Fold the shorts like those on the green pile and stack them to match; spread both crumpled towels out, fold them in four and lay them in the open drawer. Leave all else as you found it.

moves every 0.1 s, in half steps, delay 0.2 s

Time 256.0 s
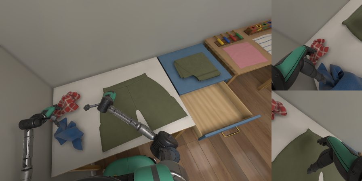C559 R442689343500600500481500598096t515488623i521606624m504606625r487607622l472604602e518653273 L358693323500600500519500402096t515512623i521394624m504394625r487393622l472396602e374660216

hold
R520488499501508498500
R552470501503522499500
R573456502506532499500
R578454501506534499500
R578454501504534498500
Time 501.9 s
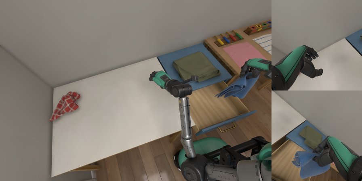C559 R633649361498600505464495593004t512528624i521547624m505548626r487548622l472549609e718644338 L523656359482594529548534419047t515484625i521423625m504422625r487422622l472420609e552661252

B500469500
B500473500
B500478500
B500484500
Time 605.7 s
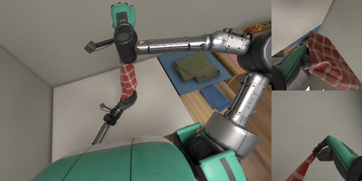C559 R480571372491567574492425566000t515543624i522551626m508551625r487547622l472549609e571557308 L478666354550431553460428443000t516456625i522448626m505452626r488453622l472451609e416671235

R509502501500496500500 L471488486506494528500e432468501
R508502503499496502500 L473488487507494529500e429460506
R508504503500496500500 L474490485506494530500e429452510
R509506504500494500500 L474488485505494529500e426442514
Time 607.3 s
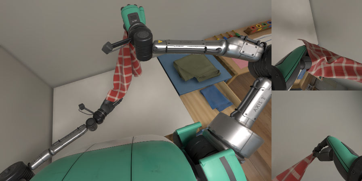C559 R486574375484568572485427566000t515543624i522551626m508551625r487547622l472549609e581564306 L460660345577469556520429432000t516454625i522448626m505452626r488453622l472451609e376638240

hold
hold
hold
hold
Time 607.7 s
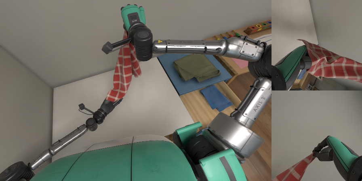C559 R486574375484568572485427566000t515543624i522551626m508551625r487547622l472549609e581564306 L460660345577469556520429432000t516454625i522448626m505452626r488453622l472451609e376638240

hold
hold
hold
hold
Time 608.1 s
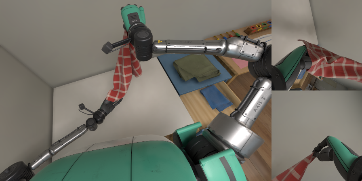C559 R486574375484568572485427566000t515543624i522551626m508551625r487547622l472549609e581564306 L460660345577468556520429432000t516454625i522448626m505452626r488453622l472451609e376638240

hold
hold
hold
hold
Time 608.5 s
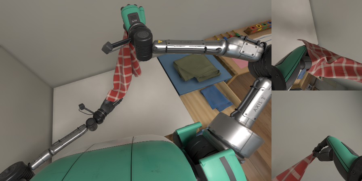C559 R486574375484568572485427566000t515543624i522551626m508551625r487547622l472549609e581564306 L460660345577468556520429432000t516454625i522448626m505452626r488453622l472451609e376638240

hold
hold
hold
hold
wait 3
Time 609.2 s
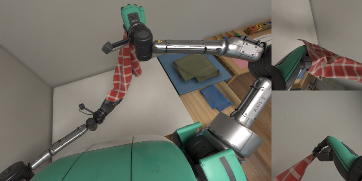C559 R486574375484568572485427566000t515543624i522551626m508551625r487547622l472549609e581564306 L460660345577468556520429432000t516454625i522448626m505452626r488453622l472451609e376638240

hold
Le504510493
Le510524485
Le513530480
Le516530479
Le515528481
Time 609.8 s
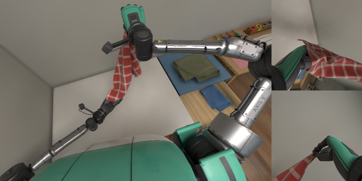C559 R486575375484568572485427566000t515543624i522551626m508551625r487547622l472549609e581564306 L460660345577469556520429432000t516454625i522448626m505452626r488453622l472451609e377640239

Le517526482
hold
Le507508493
hold
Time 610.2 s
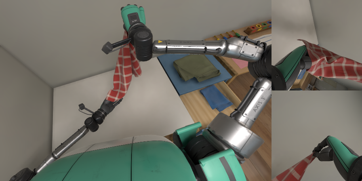C559 R486575375484568572485427566000t515543624i522551626m508551625r487547622l472549609e581564306 L461660345577469556520429433000t516454625i522448626m505452626r488453622l472451609e380646235

hold
hold
hold
L498498506506506499500
L498496511508512498500
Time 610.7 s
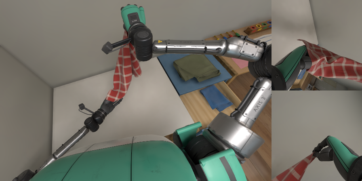C559 R486574375484568572485427566000t515543624i522551626m508551625r487547622l472549609e581564306 L461660345577469556520429433000t516454625i522448626m505452626r488453622l472451609e381647234

L498498513508514498500
L497496515509516497500
L495494516509518497500
L493492517509520497500e509508515
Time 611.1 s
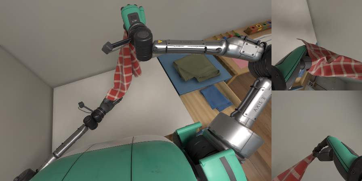C559 R486574375484568572485427566000t515543624i522551626m508551625r487547622l472549609e581564306 L460660347580465549515432428000t515454625i522448626m505452626r488453622l472451609e381648235

L492492519508520496500e515514517
L492494519507520497500e517514518
L486490517509512508500e505500518
L481488514511504519500e492486512
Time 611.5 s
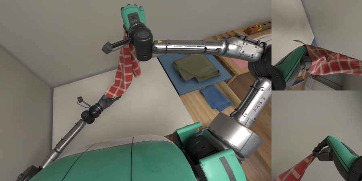C559 R486575375484568572485427566000t515543624i522551626m508551625r487547622l472549609e581564306 L460658350585460535502437423000t515453625i522447626m505452626r488453622l472451609e384650238

L481486511511500524500
L481484511511498524500
L488490507506498516500
L496496502
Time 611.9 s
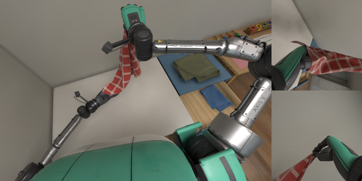C559 R486574375484568572485427566000t515543624i522551626m508551625r487547622l472549609e581564306 L456656353590467527504443418000t515453625i522447626m505452626r488453622l472451609e383648241

hold
hold
hold
hold
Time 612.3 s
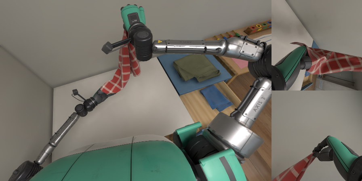C559 R486575375484568572485427566000t515543624i522551626m508551625r487547622l472549609e581564306 L455655354592472527508445417000t515453625i522447626m505452626r488453622l472451609e381645242

hold
hold
hold
hold
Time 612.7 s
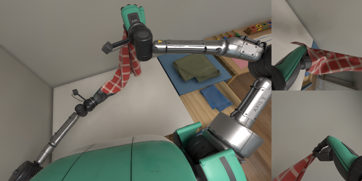C559 R486574375484568572485427566000t515543624i522551626m508551625r487547622l472549609e581564306 L455655354592472527508445417000t515453625i522447626m505452626r488453622l472451609e381645242

hold
hold
hold
hold
hold
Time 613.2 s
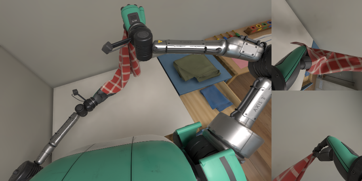C559 R486574375484568572485427566000t515543624i522551626m508551625r487547622l472549609e581564306 L455655354592472527508445417000t515453625i522447626m505452626r488453622l472451609e381645242

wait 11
Le513520492
Le523536487
Le530540484
Le534540484
Le541544484
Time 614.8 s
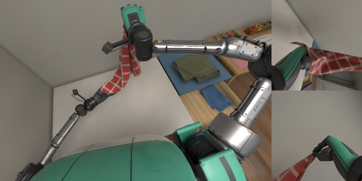C559 R486575375484568572485427566000t515543624i522551626m508551625r487547622l472549609e581564306 L455655354592472527508445417000t515453625i522447626m505452626r488453622l472451609e383649241

Le549548487
Le556548487
Le565548488
Le575548492
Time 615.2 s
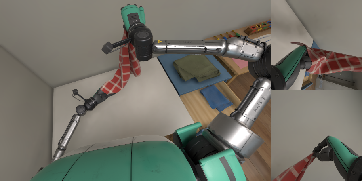C559 R486575375484568572484427566000t515543624i522551626m508551625r487547622l472549609e581564306 L455655354592472527508445417000t515453625i522447626m505452626r488453622l472451609e392658237

Le574542496
L500500500
L500500500e517508499
hold
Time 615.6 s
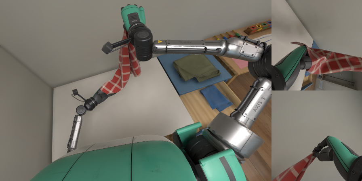C559 R486575375484568572485427566000t515543624i522551626m508551625r487547622l472549609e581564306 L455655354592472527508445417000t515453625i522447626m505452626r488453622l472451609e407668236

hold
hold
hold
R502504501500498500500 L489492498505494511500
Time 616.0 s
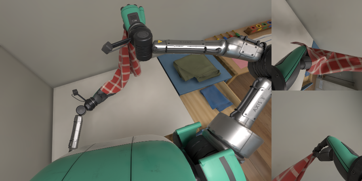C559 R485574375484568572484427566000t515543624i522551626m508551625r487547622l472549609e581564306 L455655354592472527508445417000t515453625i522447626m505452626r488453622l472451609e409669235

R503508502500496500500 L479486498510488518500
R505508503500496500500 L475486498510486521500
R505508503500496500500 L475486498509486523500
R505508503497496501500 L475484498509486523500
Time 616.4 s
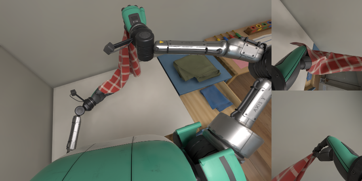C559 R486576375483568571483427566000t515543624i522551626m508551625r487547622l472549609e582565306 L452654354593479531517450415000t515453625i522448626m505452626r488453622l472451609e407668234

R505508503497496501500 L477484499509486523500
R504508505500496500500 L477484499509484523500
R502508504500496500500 L477486499509486523500
R502510504500496500500e508502496 L475486498511488524500
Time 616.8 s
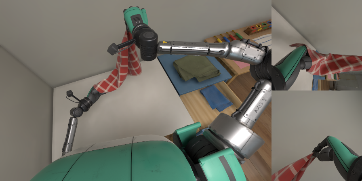C559 R487577376480569570482427566000t515543624i522551626m508551625r487547622l472549609e584567306 L447651354591492540534460415000t515453625i522448626m505452626r488453622l472451609e403667231

R504512505500496500500 L473484497511488527500
R504512505500496500500 L472484499510488528500
R504514505500496500500 L472484499510490528500
R503512507500496500500 L474486500510490528500
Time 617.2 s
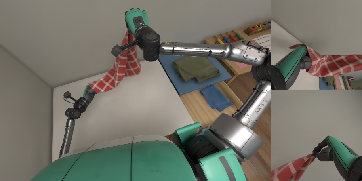C559 R487580377478569570480427565000t515543624i522550626m508551625r487547622l472549609e586568306 L441648354587505548548474416000t515453625i522448626m505452626r488453622l472451609e402666229

R503512507498496499500 L474486500510488528500
R503512507 L473484497510488528500
R503514507500496500500 L473484497510490528500
R503514507 L475486498510490528500
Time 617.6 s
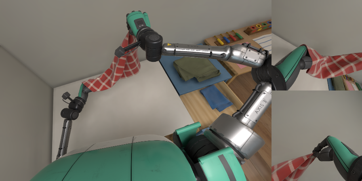C559 R488583378477569568477428565000t515543624i522550626m508551625r487547622l472549609e587570306 L435646354581519556558492419000t515453624i522448626m505452626r488453622l472451609e400665228

R503514507500496500500 L474486500510488528500
R504512505 L474486500510488528500
R504514505500496500500 L475486498510492528500
R501522506500496500500 L474488500510498528500
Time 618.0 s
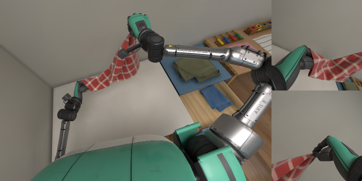C559 R489586380475569568476428565000t515543624i522550626m508551625r487547622l472549609e588573306 L429643354570530564564511424000t515453624i522448626m505452626r488453622l472451609e400665227

R499530509498496499500 L475488502509506530500
R497534508498496499500 L473488504509510530500
R497534508500496500500e502510504 L473490504508512532500
R497534508500496500500e499508504 L475488502508510532500
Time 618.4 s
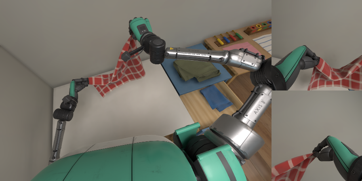C559 R489591382474570567474428565000t515543624i522550626m508551625r487547622l472549609e589575307 L423641355563540566559530425000t515453624i522448626m505452626r488453622l472451609e395662226

R498534506500496500500e499510504 L475488502506510530500
R498534506499496502500 L476488503507512529500
R500534507499496502500 L476488503509512530500
R499534509500496500500 L475490502508510532500
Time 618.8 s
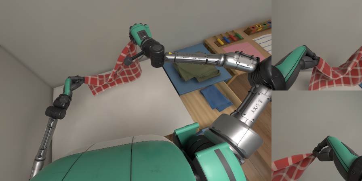C559 R488598383472570566472428564000t515543624i522550626m508551625r487547622l472549609e590577308 L417639356558550564545546423000t515453624i522448626m505452626r488453622l472451609e384652226

R498534506500496500500 L475490502508510532500
R498534506500496500500 L477490502508510532500
R500534507498496499500 L477490502508510532500
R499534509 L477490502509512530500
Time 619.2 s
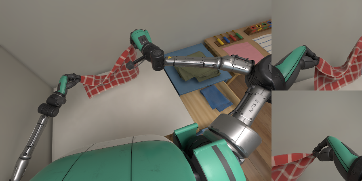C559 R488606385470570565471428563000t515543624i522550626m508551625r487547622l472549609e590581309 L412638356550559563526560424000t515453624i522448626m505452626r488453622l472451609e374640226

R497534508500496500500e496506507 L475488502507512529500
R498534506 L470490502506510530500
R498534506500496500500 L473490501508510532500
R498536506500496500500 L477490502508510532500
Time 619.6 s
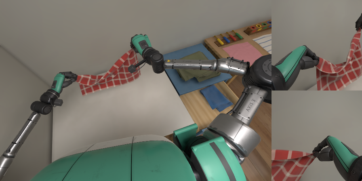C559 R487613387468570564469429563000t515543624i522550626m508551625r487547622l472549609e589584311 L406636357542565563506568427000t515453624i522448626m505451626r488453622l472451609e367624227

R497534508500496500500 L480490501508512532500
R499534509499496502500e497526508 L477490502508512532500
R500532507498496499500e501526506 L477492502509510530500
R501520503 L487494501507506519500
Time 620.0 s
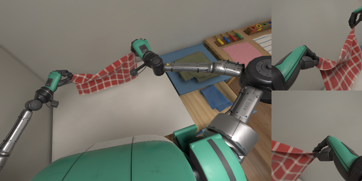C559 R487621388467570563467429562000t515543624i522550626m508551625r487547622l472549609e589586312 L400634357531570565485571431000t515453624i522448626m505451626r488453622l472451609e367623227

hold
hold
hold
R500498500
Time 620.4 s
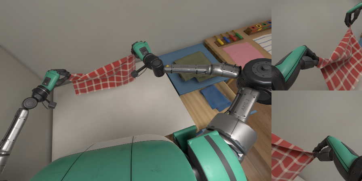C559 R487625389466571562466429562000t515543624i522550626m508551625r487547622l472549609e589590313 L397633358525570566474571434000t515453624i522448626m505451626r488453622l472451609e368625228

hold
hold
hold
hold
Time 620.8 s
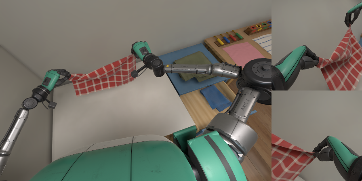C559 R487625389466571562466430562000t515543624i522550626m508551625r487547622l472549609e589590313 L397633358525570566475571434000t515453624i522448626m505451626r488453622l472451609e368625228

hold
hold
hold
hold
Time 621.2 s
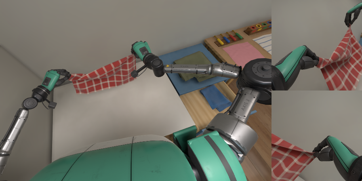C559 R487625389466571562466429562000t515543624i522550626m508551625r487547622l472549609e589590313 L397633358525570566475571434000t515453624i522448626m505451626r488453622l472451609e368625228

hold
hold
hold
hold
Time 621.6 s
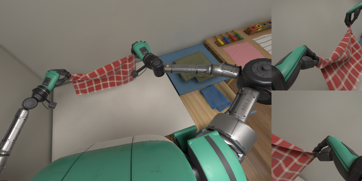C559 R487625389466571562466429562000t515543624i522550626m508551625r487547622l472549609e589590313 L397633358525570566475571434000t515453624i522448626m505451626r488453622l472451609e368625228

hold
hold
hold
hold
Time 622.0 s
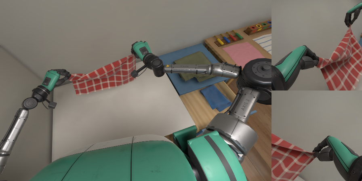C559 R487625389466571562466429562000t515543624i522550626m508551625r487547622l472549609e589590313 L397633358525570566475571434000t515453624i522448626m505451626r488453622l472451609e368625228

hold
L500498500499502502500
Le505518503
Le514538504
Le520552506
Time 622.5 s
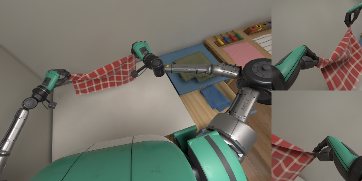C559 R487625389466571562466429562000t515543624i522550626m508551625r487547622l472549609e589590313 L397633358526571566474571434000t515453624i522448626m505451626r488453622l472451609e368625228

Le526556508
Le533562512
Le540564516
Le546566521
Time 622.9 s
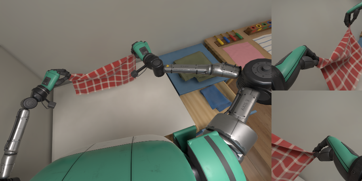C559 R487625389466571562466430562000t515543624i522550626m508551625r487547622l472549609e589590313 L397633358526571566474571434000t514453624i522448626m505451626r488453622l472451609e372635229

L498500499e552566527
Le558562531
L500500500500498500500e564558537
L500498500e571550542
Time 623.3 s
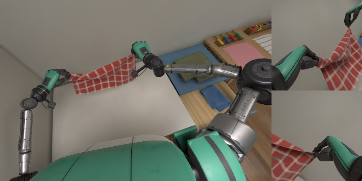C559 R487625389466571562466430562000t515543624i522550626m508551625r487547622l472549609e589590313 L397633358526571566474571434000t514453624i522448626m505451626r488453622l472451609e381648234

L500500500e573544546
L500500500e575536549
Le577528553
L500500500e568516549
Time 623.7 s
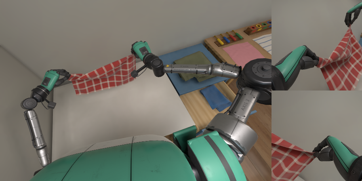C559 R487624389466571562466429562000t515543624i522550626m508551625r487547622l472549609e589590313 L397633358526571566474571434000t514453624i522448626m505451626r488453622l472451609e396659242

Le539506528
hold
hold
hold
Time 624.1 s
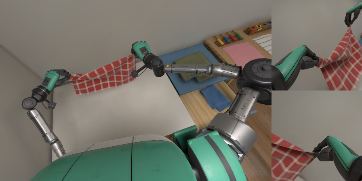C559 R487625389466571562466430562000t515543624i522550626m508551625r487547622l472549609e589590313 L397633358526571566474571434000t514453624i522448626m505451626r488453622l472451609e410664251

R500500500
R504506501 L498496499
R508512503 L497492501
R509514504 L496490499
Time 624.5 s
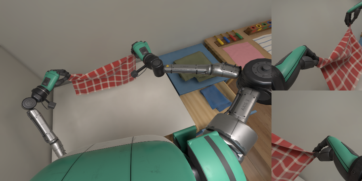C559 R487625389466571562466429562000t515543624i522550626m508551625r487547622l472549609e589590313 L397633358526571566474571434000t514453624i522448626m505451626r488453622l472451609e410664251

R508514503 L496492499
R509516501 L496492499
R509514501 L496492499
R506508502 L497494501
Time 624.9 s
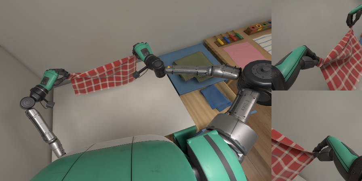C559 R488627390466571562466430562000t515543624i522550626m508551625r487547622l472549609e590592312 L396632358526571566474571434000t514453624i522448626m505451626r488453622l472451609e409663252

hold
R500500500
hold
hold
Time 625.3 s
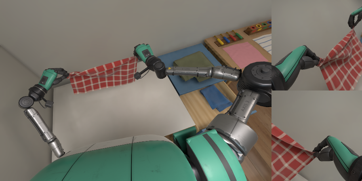C559 R490629390466571562466429562000t515543624i522550626m508551625r487547622l472549609e590593312 L396631358526571566474571434000t515453624i522448626m505451626r488453622l472451609e408662252

hold
hold
hold
hold
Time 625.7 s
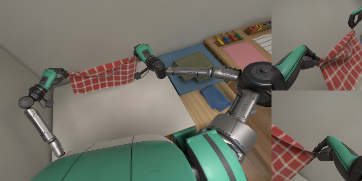C559 R489630390466571562466429562000t515543624i522550626m508551625r487547622l472549609e590593312 L396631358526571566474571434000t515453624i522448626m505451626r488453622l472451609e408662252

hold
hold
hold
hold
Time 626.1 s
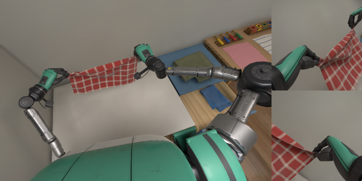C559 R489630390466571562466429562000t515543624i522550626m508551625r487547622l472549609e590593312 L396631358526571566474571434000t515453624i522448626m505451626r488453622l472451609e408662252

hold
hold
hold
R499504504 L501504503497488501500
R497510508 L500508507494474501500e505512484
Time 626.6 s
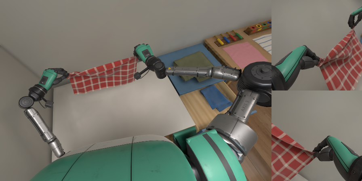C559 R489630390466571562466429562000t515543624i522550626m508551625r487547622l472549609e590593312 L396631358526571566474571434000t515453624i522448626m505451626r488453622l472451609e408662252

R497512508 L501510510493468500500e500510478
R499512509 L501510510493468500500e507510486
R496512509 L501508510494468501500e519508496
R496514509 L501510510493468500500e516508498
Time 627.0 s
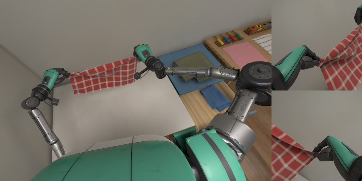C559 R489631391466571562466430562000t515543624i522550626m508551625r487547622l472549609e589593313 L396633360516573566485568428000t515452624i522448626m505451626r488453622l472451609e409664250

R498512511 L502510511493470500500e507504497
R498512511 L500510512493470500500e503502499
R496510509 L500510512492468502500e502500504
R496512509 L500510512492468502500e504498508
